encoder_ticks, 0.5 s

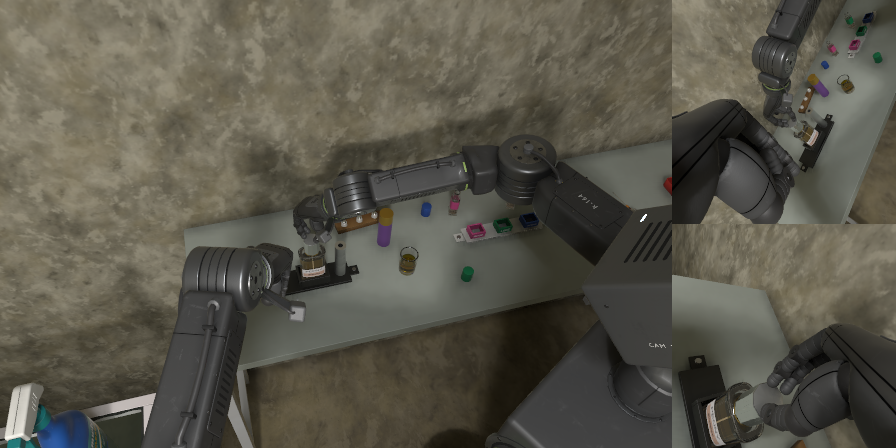R joints 88 18 -96 76 58 -60 59, 642 -12 1044, 0 0 -100, 98 18 0, 15, tips 13 24 105, 20 50 106, 5 53 105, -8 34 55, -18 33 50. L joints 132 62 -111 112 120 -62 -10, 459 187 1255, 0 0 -100, -54 84 0, 0, tips 17 -37 67, 14 -40 105, 5 -37 63, -8 -34 56, -18 -33 50. Torso joints 816. Base. Camera 106 391 1902, 47 -42 -78, -66 -75 0
3044,2248,953,2915,2708,1368,2716,15,13,24,105,20,50,106,5,53,105,-8,34,55,-18,33,50,3550,2757,783,3326,3408,1348,1931,0,17,-37,67,14,-40,105,5,-37,63,-8,-34,56,-18,-33,50,816,0,0,2048

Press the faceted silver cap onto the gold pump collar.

3044,2248,954,2914,2708,1368,2716,0,13,33,105,20,41,106,5,42,106,-8,34,55,-18,33,50,3549,2757,783,3326,3408,1348,1931,0,17,-37,67,14,-41,106,5,-37,64,-8,-34,56,-18,-33,50,816,0,0,2048
